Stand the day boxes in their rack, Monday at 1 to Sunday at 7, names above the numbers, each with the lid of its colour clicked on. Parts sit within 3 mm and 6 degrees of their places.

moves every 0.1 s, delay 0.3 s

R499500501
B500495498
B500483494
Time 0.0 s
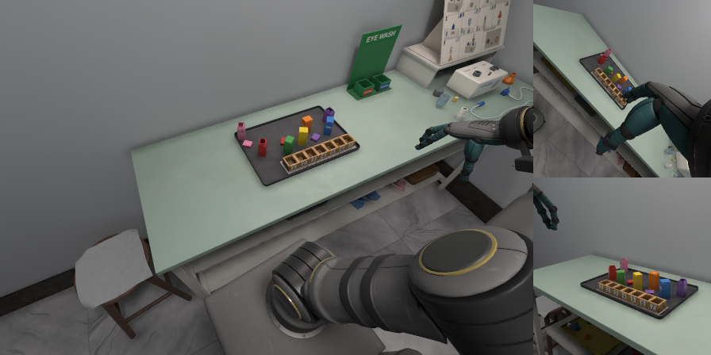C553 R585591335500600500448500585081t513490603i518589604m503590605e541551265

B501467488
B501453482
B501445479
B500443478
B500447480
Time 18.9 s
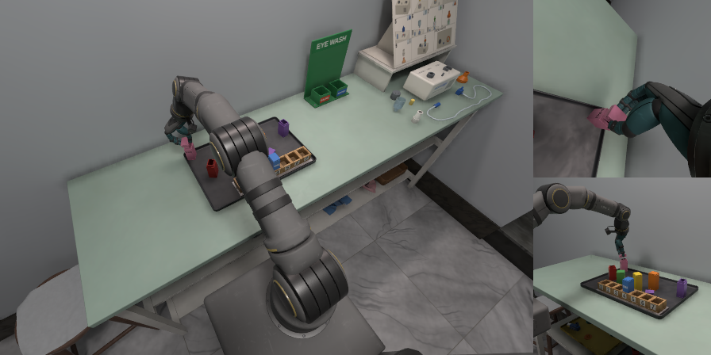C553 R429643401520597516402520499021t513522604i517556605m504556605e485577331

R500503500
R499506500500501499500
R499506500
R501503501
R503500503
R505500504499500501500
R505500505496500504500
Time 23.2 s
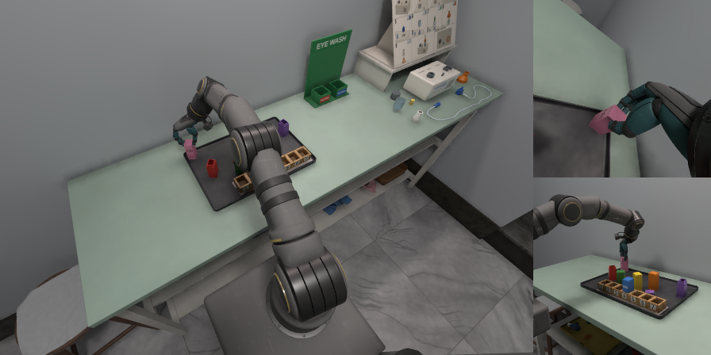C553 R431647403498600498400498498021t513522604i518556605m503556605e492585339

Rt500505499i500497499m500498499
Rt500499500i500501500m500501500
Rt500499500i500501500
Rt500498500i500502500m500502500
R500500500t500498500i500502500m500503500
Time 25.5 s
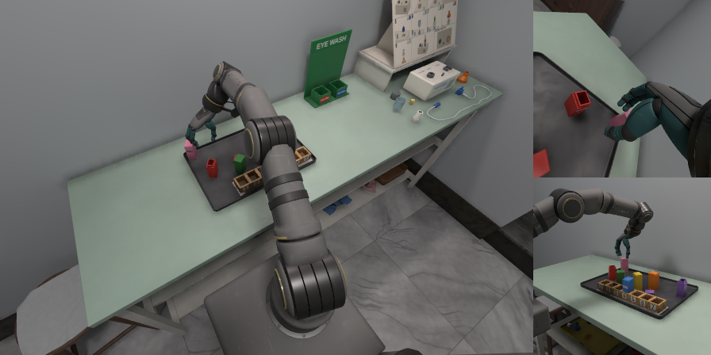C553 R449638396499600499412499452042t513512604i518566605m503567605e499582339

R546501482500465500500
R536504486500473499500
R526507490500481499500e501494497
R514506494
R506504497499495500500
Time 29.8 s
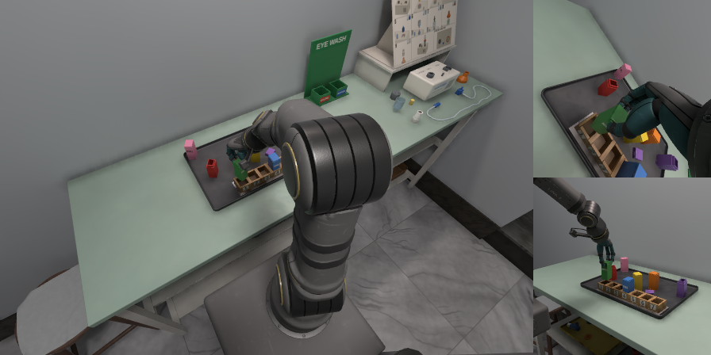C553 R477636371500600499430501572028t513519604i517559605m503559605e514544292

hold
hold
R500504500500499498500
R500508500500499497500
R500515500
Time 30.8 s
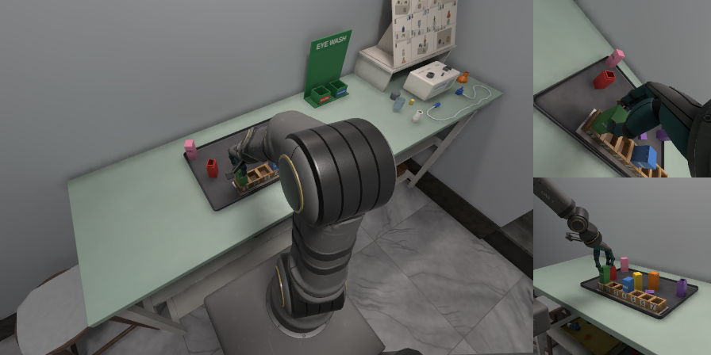C553 R477641369502600501447500585028t513519604i517559605m503559605e513544291

hold
hold
hold
R500500501t500507499i500496499m500497499
R500501501t500501500i500499500m500499500
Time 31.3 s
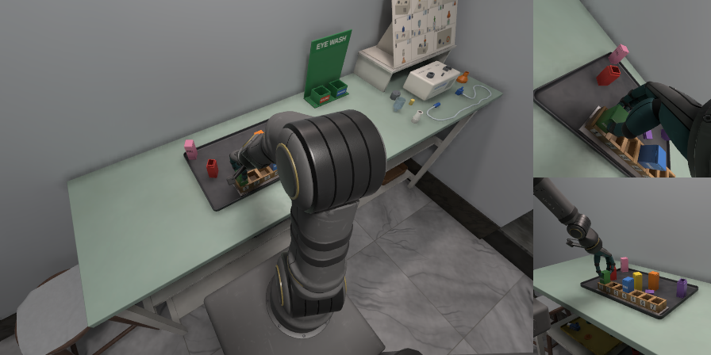C553 R477645369502600501447501585028t513519604i517559605m503559605e512544295

R500502501t500499500i500501500m500501500
Rt500499500i500502500m500502500
R500500500t500498500i500502500m500503500
R500496500t500497500i500503500m500503500
R500488500t500495500i500505500m500506500
R499481502
R494481506498502502500
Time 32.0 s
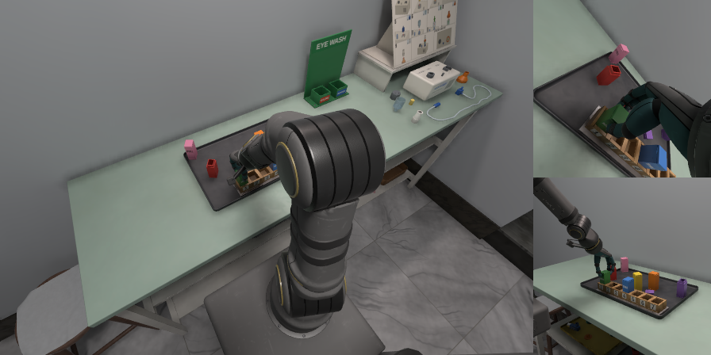C553 R477646369502600501447501585032t513517605i517561605m503561605e512544295

R486485512496505505500m501501500
R472492523494510509500
R458496533492515512500
R447499541492519511500
R441500545493521508500
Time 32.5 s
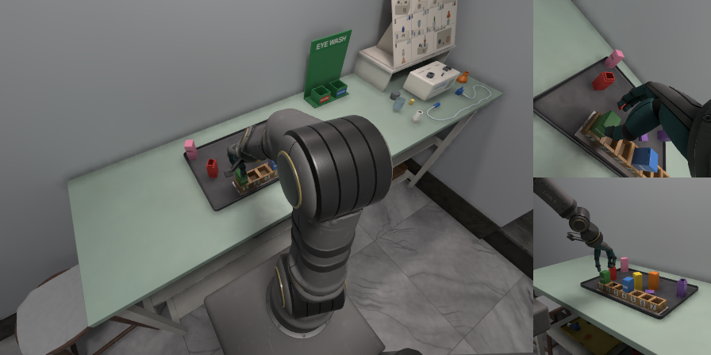C553 R475640371500600499448501586042t513512605i517566605m503567606e512544293

R437500546496521502500e440525528
R436500546499521497500e429533520
R438499543503520491500
R443499539507519488500
R455501529508515489500
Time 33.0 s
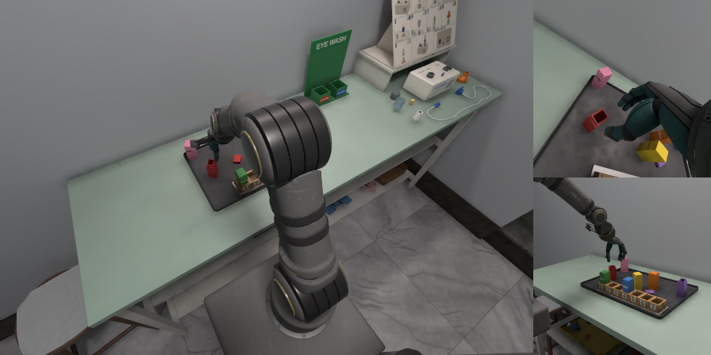C553 R454639386486598490472506596042t513512605i517566605m504567606e500550307

R468504520507510491500
R483504511
R493503505503502498500
hold
R500500500
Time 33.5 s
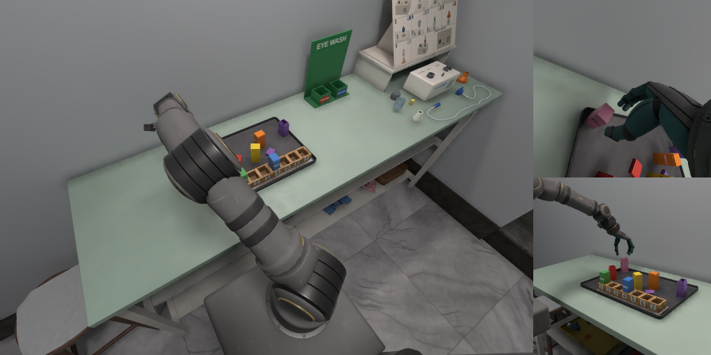C553 R433639401498600498497502600042t513512605i517566605m504567606e474568311

R501500501500500500500
hold
hold
R501508500
R501516500
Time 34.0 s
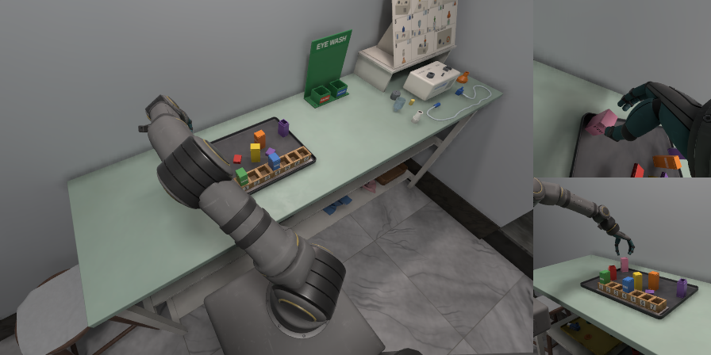C553 R431640403500600500498500600042t513512605i517566605m504567606e471570311

R500520500
R500518500
R500512500
R501506500
hold
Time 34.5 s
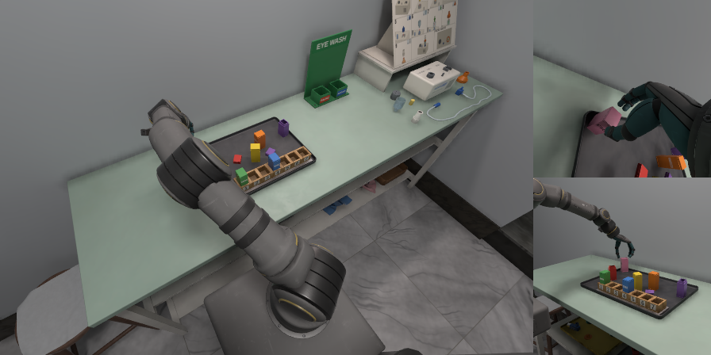C553 R431644403500600500499500600042t513512605i517566605m504567606e470572312

hold
hold
Rt500505500i500495500m500494500
R500501501m500490500
R500500501t500505500i500495500m500494500
Rt500505500i500495500m500495500
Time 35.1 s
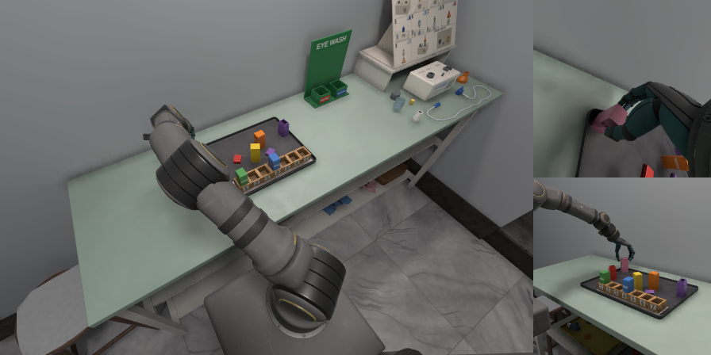C553 R431648403500600500498500600042t513512605i517566605m504567606e470573312

R501499500i500495500
R502499500i500498499m500497499
R508492499500499500500t500509498i500496499m500496498
R516481498500497500500t501514497i500494498m500495498
R533463495500494500500
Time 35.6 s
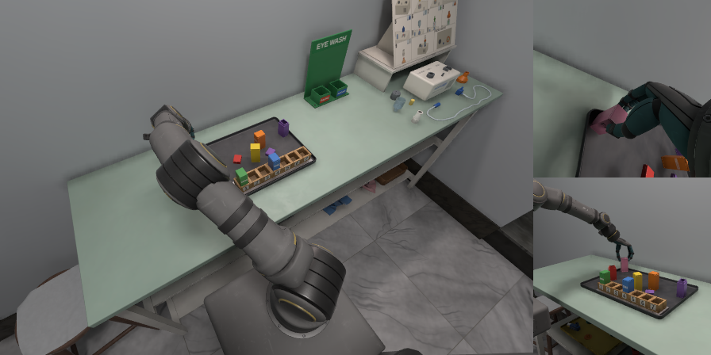C553 R431648403500600500499500600030t513517605i517559605m504559606e470573312

R548449493499491500500t501514497i500492499m500493499
R563445490499488500500
R572450489499487500500i500492498m500493498
R576466488500486500500
R577481488500486500500
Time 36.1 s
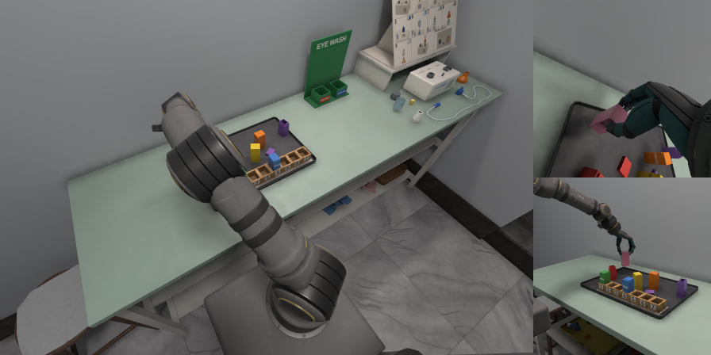C553 R442635401500600500491500600028t513518604i518559605m504558606e477563310

R578492488500485499500
R578497488499485499500
R578499488499485499500
R576499489500486500500
R572499489500486500500
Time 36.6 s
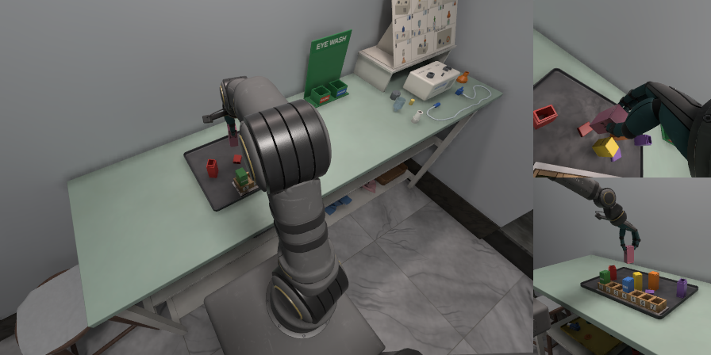C553 R474624396500600500470500595027t513518605i518558605m504558606e502548303

R565500490500487500500
R551504492500490500500
R536511495500493499500
R520523498500496499500
R509533500
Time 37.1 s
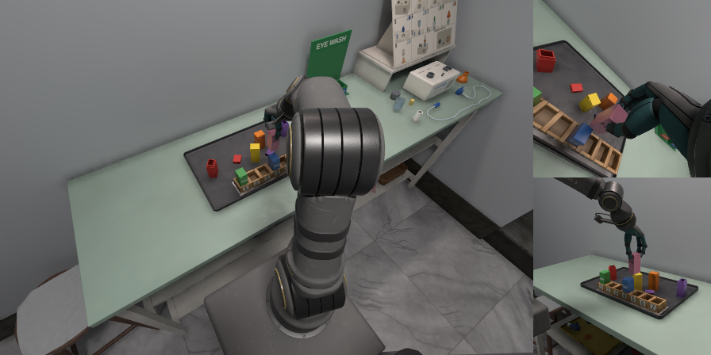C553 R505624391500600500452500588027t513518605i518558605m504558606e514545298

R502533500
R500526500
R500514500
R500507500
hold
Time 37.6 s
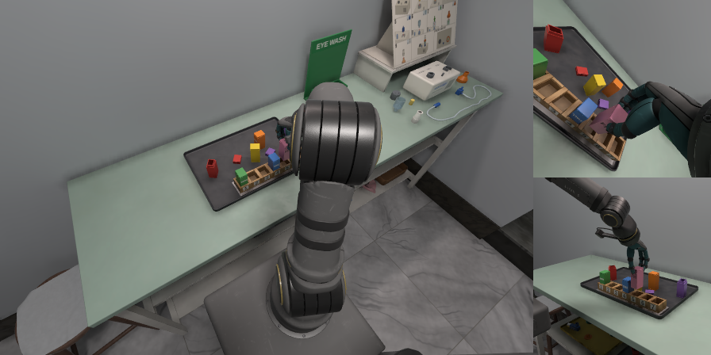C553 R512634390500600500448500585027t513518605i518558605m504558606e516547303

hold
hold
R499503501500500499500t499514497i500493499
R498507502500501498500
R498514502
R499518501
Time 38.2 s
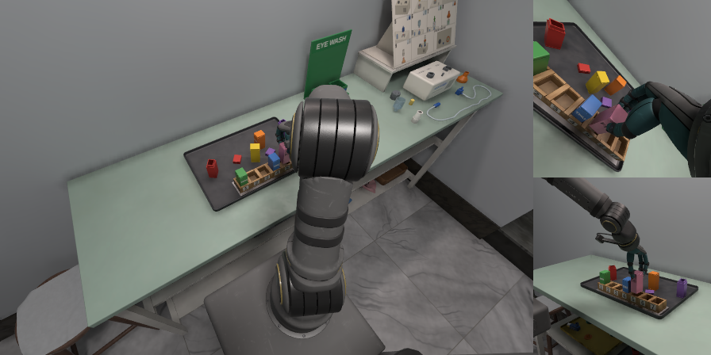C553 R512637390500600500448500585027t513518605i518558605m504558606e516547305

R500519500
R500516500
R500510500
hold
hold
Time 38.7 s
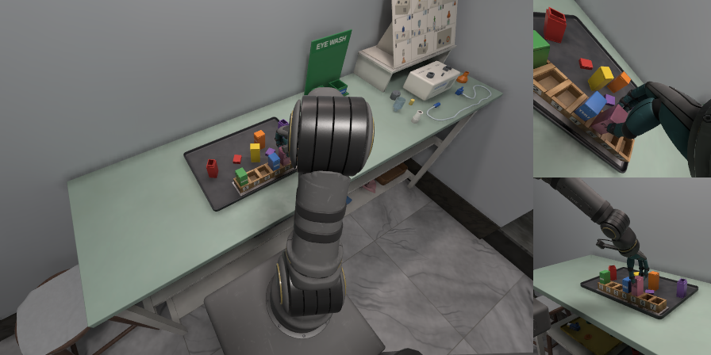C553 R511642390502600500449501586027t512518605i518558605m504558606e515548308

hold
R500501501t501511498i499494499m500495499
Rt500504500i500498500m500498500
R500502501t500499500i500501500m500501500
R500502500t500499500
R500500500t500499500i500502500m500502500
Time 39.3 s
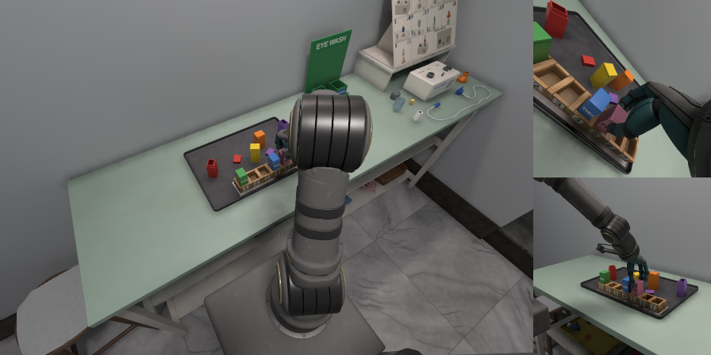C553 R511645390502600500449501586028t512518605i517558605m504558606e516549309

R500496500t500498500i500503500m500503500
R500488500t500495500i500506500m500507500
R499482501500501500500i500506500
R497482504500506500500t500497500
R494487508500513500500t501499500
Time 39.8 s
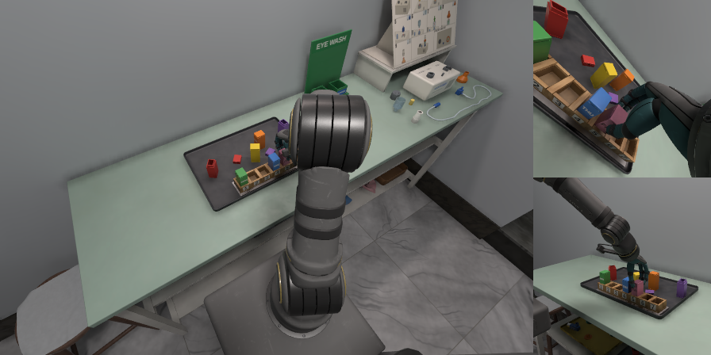C553 R511645390502600500449501586034t512515605i518561605m504561606e516549309

R489494514500524500500
R485498519500533500500m500500499
R481500522500539500500
R479501524500541501500e443513507
R479500525501543500500
